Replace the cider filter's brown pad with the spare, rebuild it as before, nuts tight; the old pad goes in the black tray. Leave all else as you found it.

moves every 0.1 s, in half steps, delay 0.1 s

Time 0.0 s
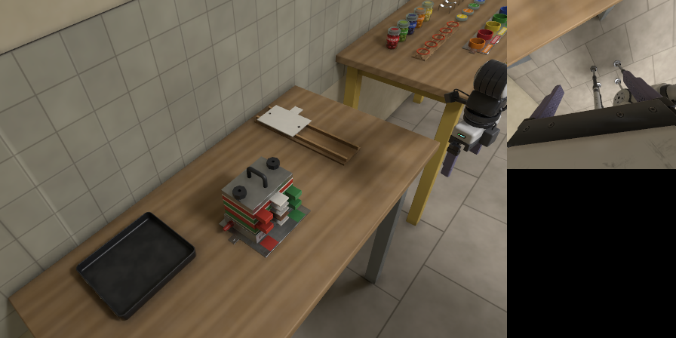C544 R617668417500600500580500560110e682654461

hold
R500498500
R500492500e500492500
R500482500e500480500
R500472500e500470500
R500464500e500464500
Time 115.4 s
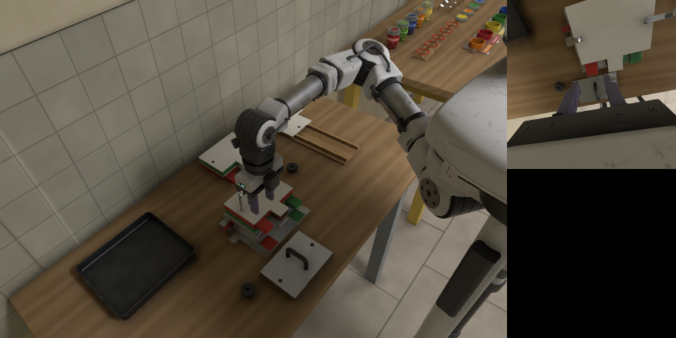C544 R495675397500600500567500574044e562619458

R499578498
R500564500
R500548500
R500532500
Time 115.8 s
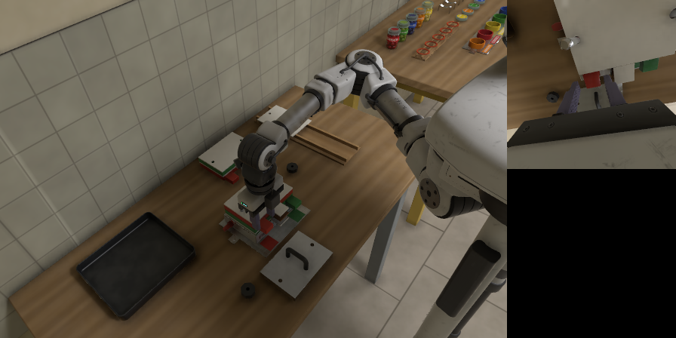C544 R494690397500600500567500574044e560626459

R500522500
R500512500
hold
R500500500
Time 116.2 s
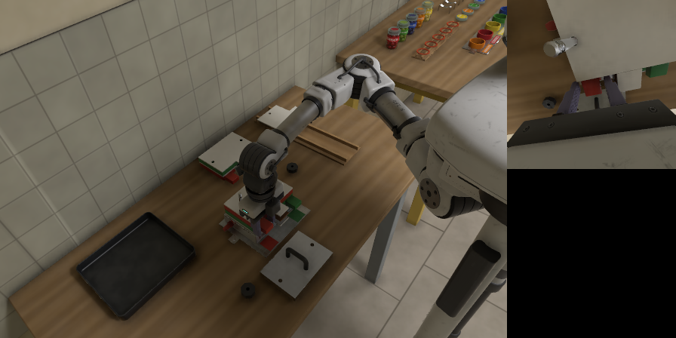C544 R494696397500600500567500574044e560628459

hold
R500500500500498500460
R500500500500498500460
R500500500500500500460
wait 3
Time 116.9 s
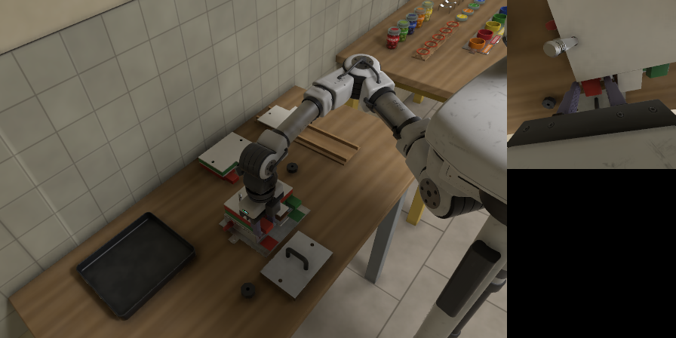C544 R494696397500600500567500575044e560628459

hold
hold
R500500500500500500470
hold
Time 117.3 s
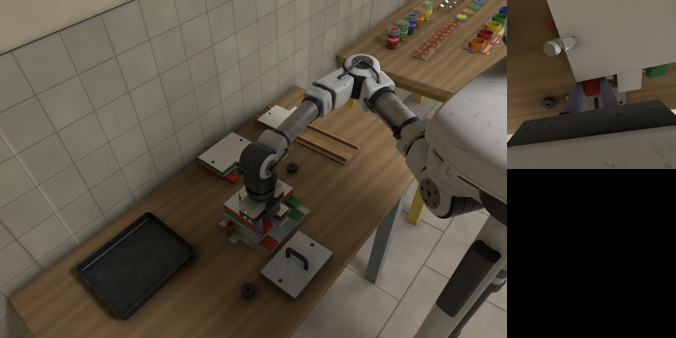C544 R494696397500600500567500575029e560628459

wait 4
R500488500
R500474500
R500458500
R500448500
R500446500
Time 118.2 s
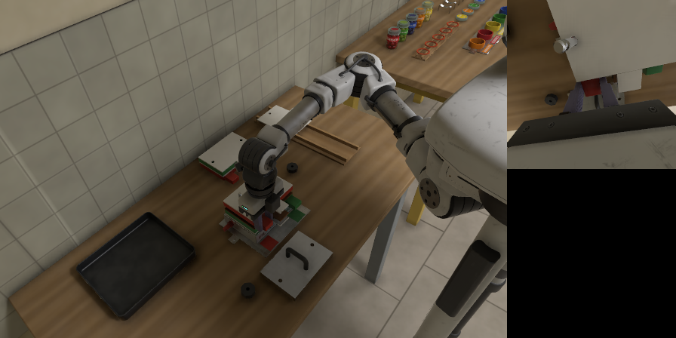C544 R495691397500600499567500575029e560626459

R501448502
R501448502
R500446500
R500448500
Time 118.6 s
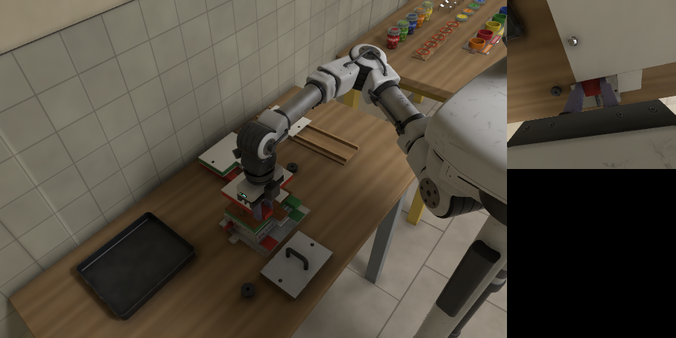C544 R495680397500600499567500575029e562621458

R498450501
R494458513
R489470528
R478490556
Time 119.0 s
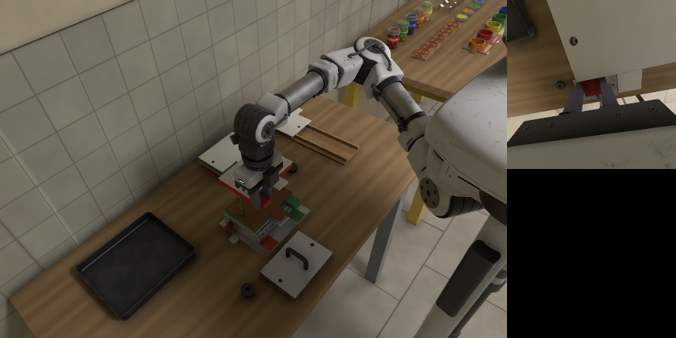C544 R494671397500600499567500575029e563616458

R467506580
R461522595
R461530600
R460534603
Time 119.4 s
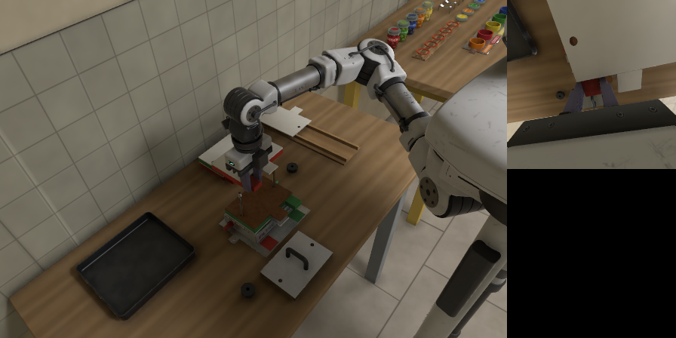C544 R488671412500600499566501575029e566619459

R459538601503500501500
R461542600
R462546597
R462550594
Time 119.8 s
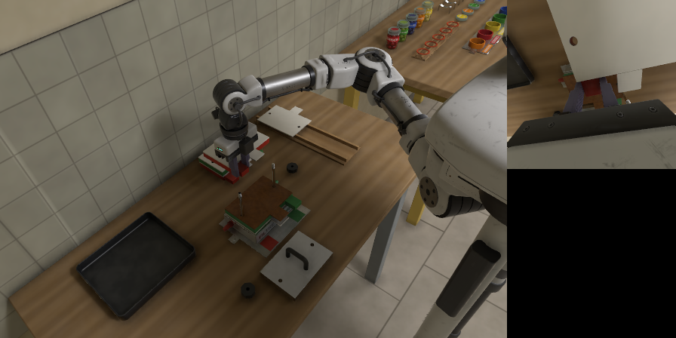C544 R479678433501600499566501575029e566625461

R462556590
R466564578
R475568563
R486558537
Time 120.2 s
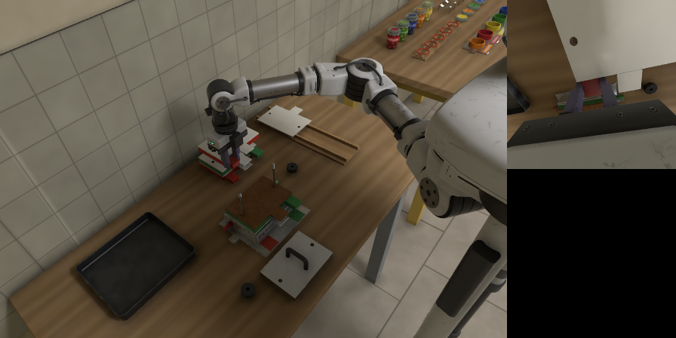C544 R472688450501600499566500575029e562633461

R492542514
R495528503
R498516501
R500508500
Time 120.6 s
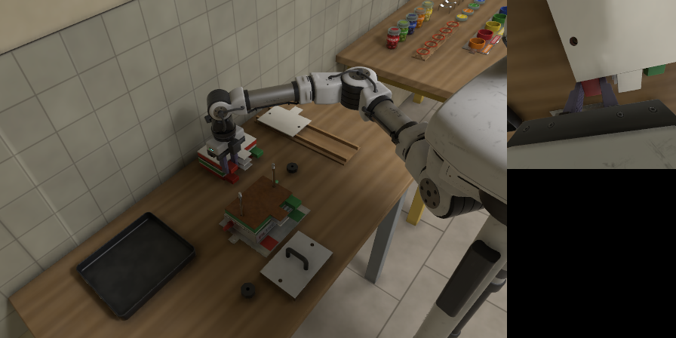C544 R469700457500600499566500575029e560638460

hold
hold
hold
R500500500500498500515
hold
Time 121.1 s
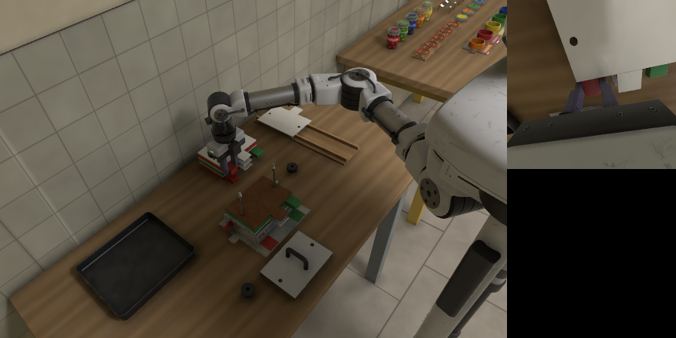C544 R469701457500600500566500575029e560638460

R500500500500500500500
hold
hold
hold
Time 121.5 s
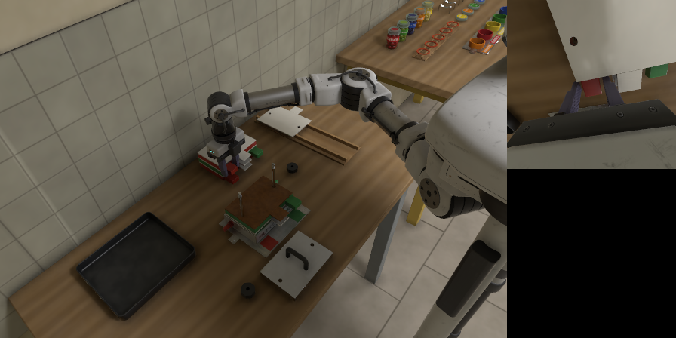C544 R469701457500600500566500575044e560638460

hold
hold
R500486500500500500506
R500470500
R502450496
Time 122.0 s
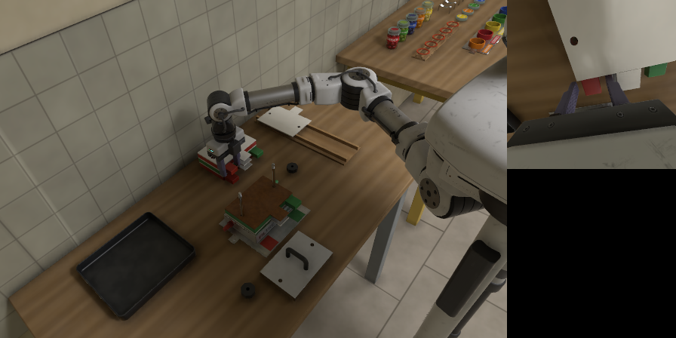C544 R469700457500600500566500575050e560638460

R509436487
R523428469
R537428446
R550438429
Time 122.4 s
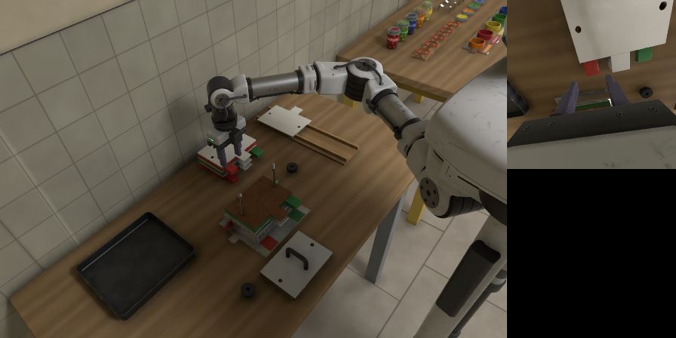C544 R473686452500600500566500575050e562631461

R558448419
R562456414
R562462411
R563466409497502499500
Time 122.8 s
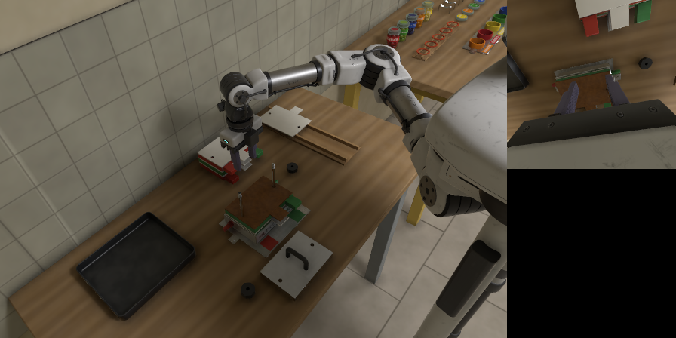C544 R485676436500600501566500575050e571624462

R563468409
R561472410
R559478413
R550490429
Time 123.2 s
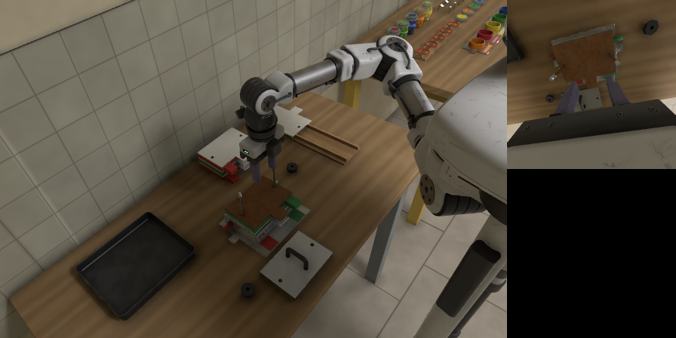C544 R498669417500600500567500575050e577619462

R536502449
R520512471
R506516487
R501512497
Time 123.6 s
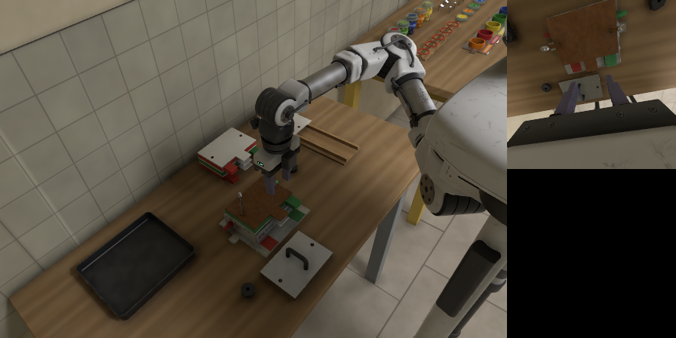C544 R505670408500600500567500574050e578617461

R500504500500500500500
hold
R500500500
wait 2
R499510498
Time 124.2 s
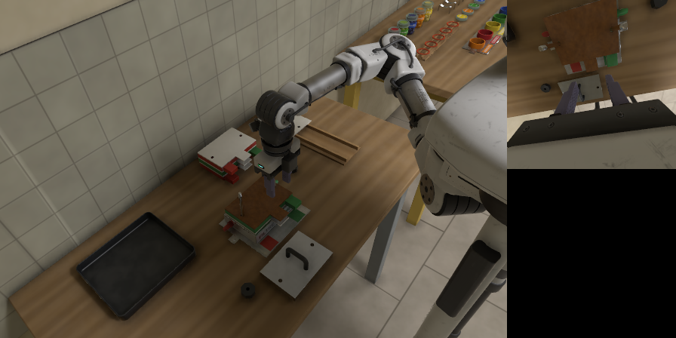C544 R505671408500600500567500574050e578618462

R499524498500502500500
R499548498
R499566498
R502578499
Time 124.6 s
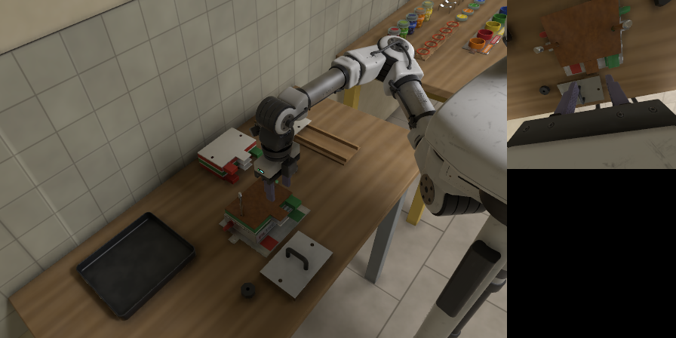C544 R505674408500600500567500574050e578620462

R500580500
R500568500
R500550500
R502534499
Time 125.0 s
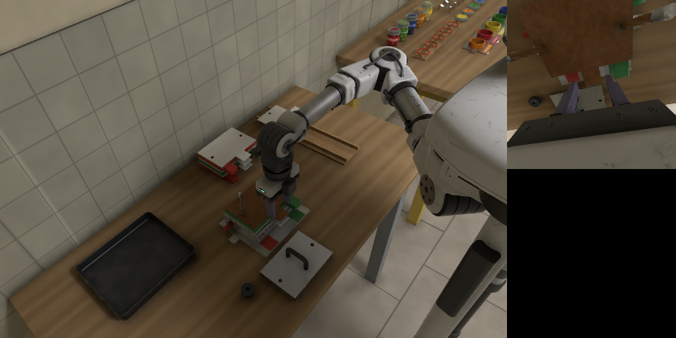C544 R505692407500600500567500574050e576627463

R500524500
R500512500
hold
R500500500
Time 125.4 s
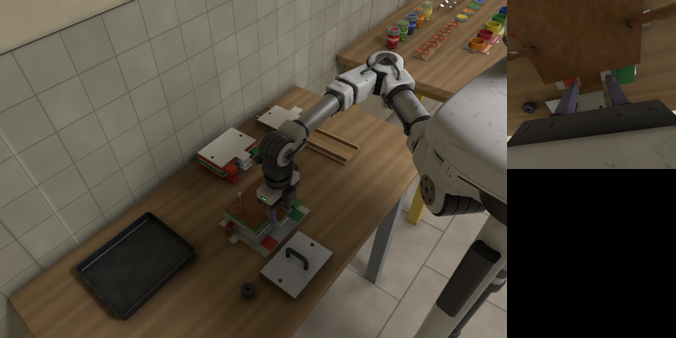C544 R505697407500600500567500574050e576630464

hold
R500500500500500500479
hold
hold
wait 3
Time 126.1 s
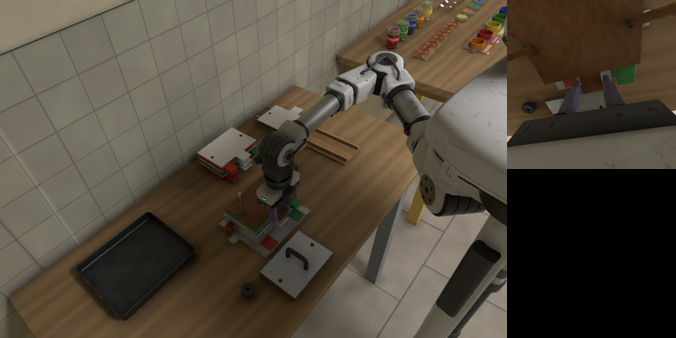C544 R505697407500600500567500574035e576630464

hold
hold
R500500500500500500492
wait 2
R500488500
R500472500
R500458500
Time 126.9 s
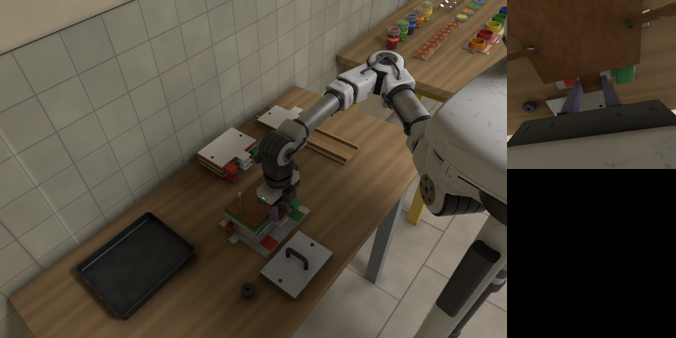C544 R505697407500600500567500574035e576629464

R500450500
R500448500
R500448500
R500448500
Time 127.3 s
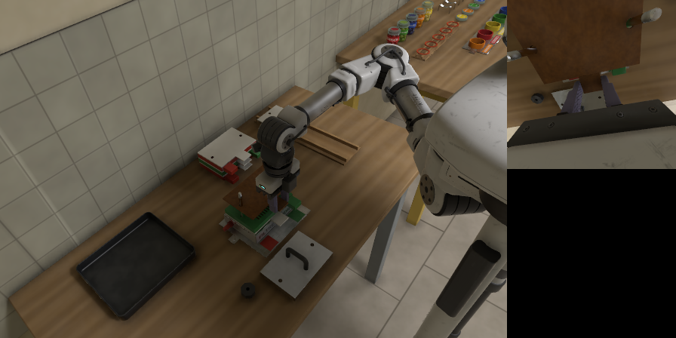C544 R505686407500600500567500574035e577624463

R500448500
R500448500
R497448499
R487456494
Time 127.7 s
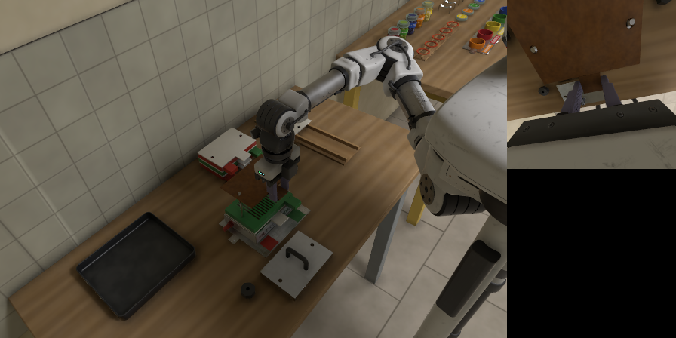C544 R505675407500600500567500574035e578619462

R471468488
R442482480
R417494469500498500500
R400504461
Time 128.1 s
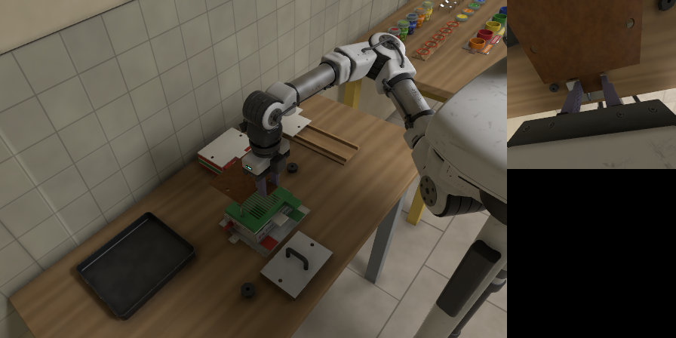C544 R496669404500600500567500574035e571616460

R394512458
R392518459
R392520459
R392522459
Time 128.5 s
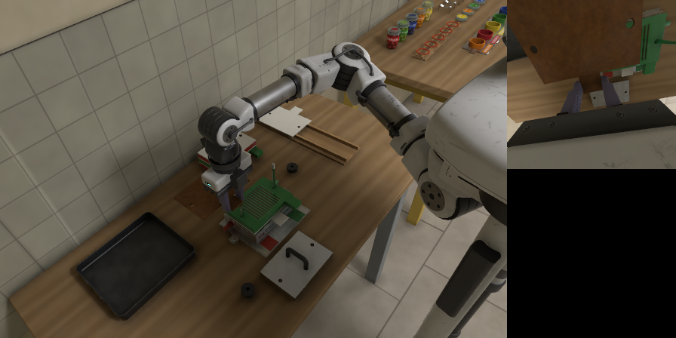C544 R474671395501600499567500574035e549616452

R394524458501500502500
R394528458
R395532460
R396538462
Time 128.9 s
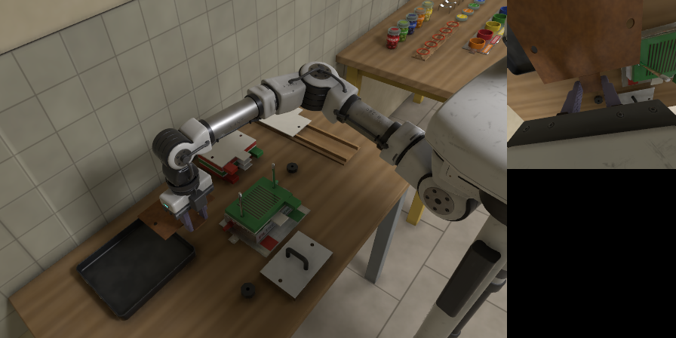C544 R452676386501600500567500574035e529620439

R398544462
R401554463
R410564466
R429574474
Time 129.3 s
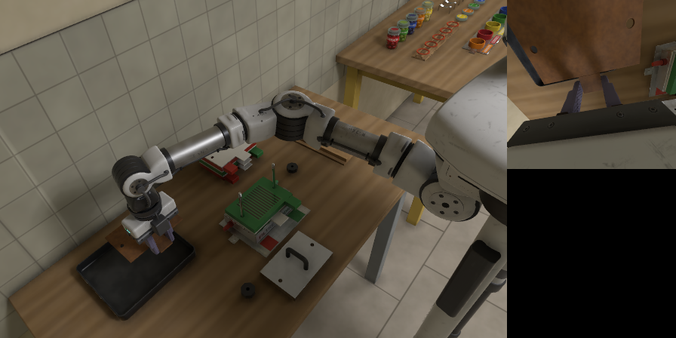C544 R432686378501600499567500574035e514627422

R449576482
R471562492
R490544499
R498522501
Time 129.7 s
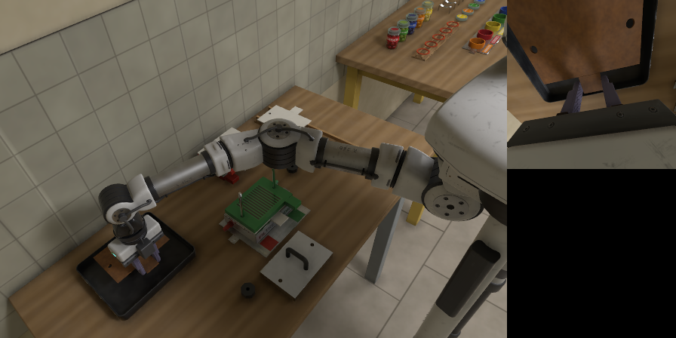C544 R423700374500600500567500575035e506636409

hold
hold
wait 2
R497512499500498500500
R496526498
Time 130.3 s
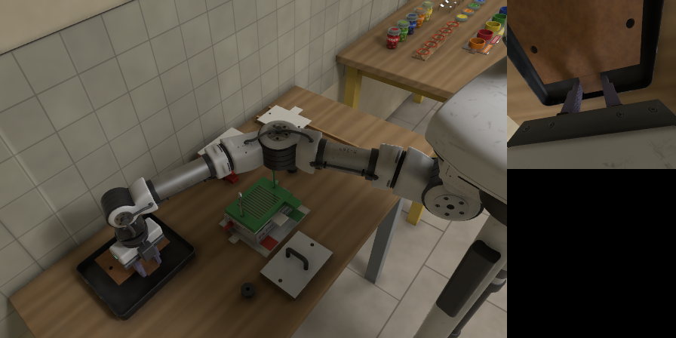C544 R423701374500600500567500574035e506637409

R495536496
R495536496
R497528495
R499518498
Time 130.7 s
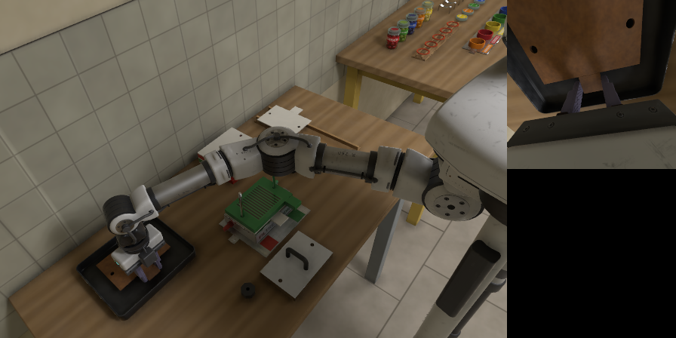C544 R422708374500600500566500575035e505641408

R498508501
hold
hold
hold
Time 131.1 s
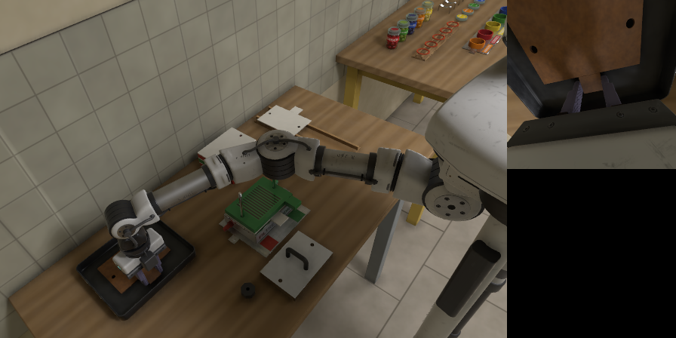C544 R421710374500600500566500575035e505642407

R500500500500500500513
hold
hold
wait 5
R500488500500500500503
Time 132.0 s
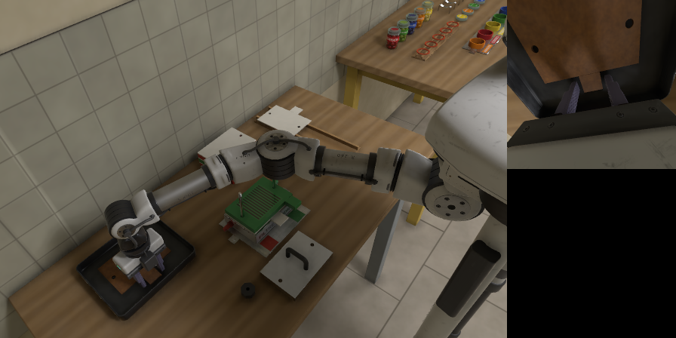C544 R421710374500600500566500575048e505642407

R502474503500502500500
R510460515500512500500
R522456531500526500500
R537458555500546500500
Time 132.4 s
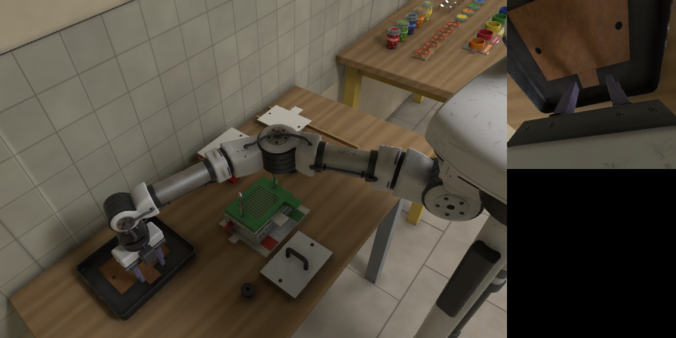C544 R423704376500600500570500571051e506639409

R548464574500562500500
R560470588500574500500
R563476593500580500500
R565484596499582498500
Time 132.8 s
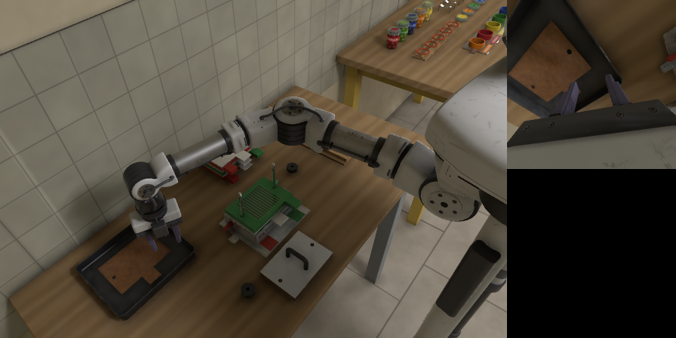C544 R433697392499600500595501532051e515633425

R565486596499582498500
R565490596501582497500
R565490596501582497500
R565492596500582500500
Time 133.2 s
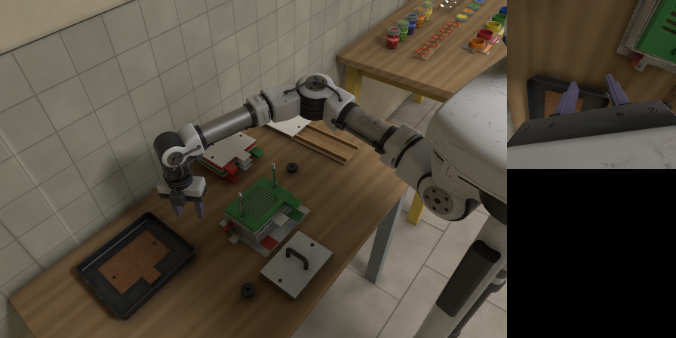C544 R445695409500600500598500481051e530629442

R565494596500584500500
R565496596500584500500
R565496596501582497500
R565498596501582497500
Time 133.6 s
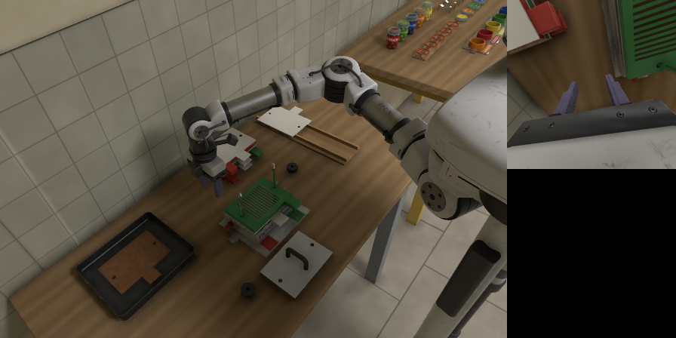C544 R458693430499600500570500428051e546625453

R564498594500582500500
R565498596500582500500
R565500596500582500500
R565500596500582500500
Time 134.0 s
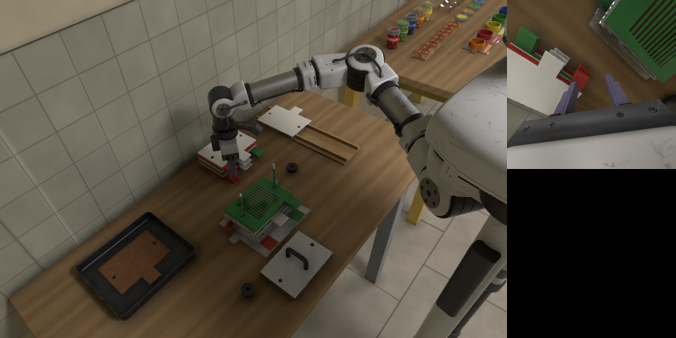C544 R473693453500600500510500400051e562622459

R565500596502582499500
R565500596501582497500
R565502596499582498500
R565502596500582500500
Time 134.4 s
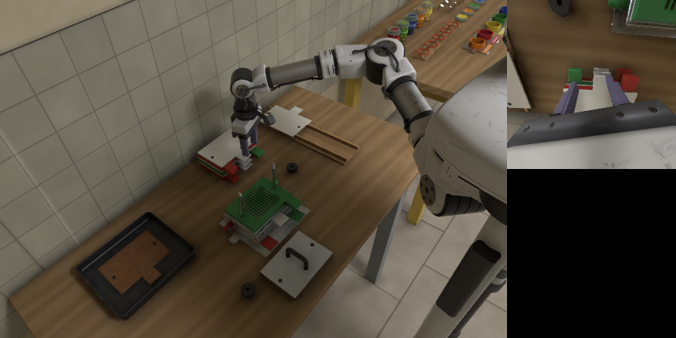C544 R487693473500600500452500412051e574620462

R565502596502582499500
R565502596502582499500
R565502596500582500500
R565504596500582500500
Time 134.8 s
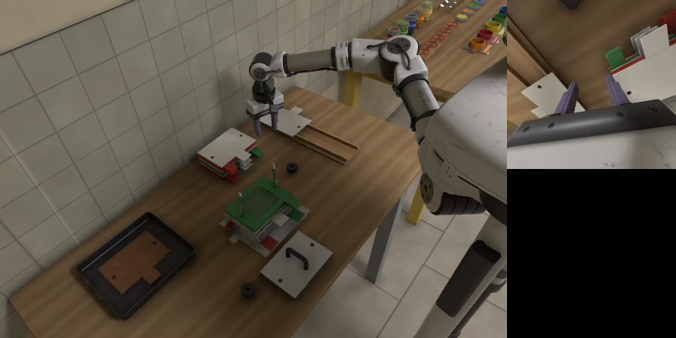C544 R500694493500600500411500455051e583620463

R565506596502582499500
R565506596502582499500
R564508594500580500500
R563512593500578500500
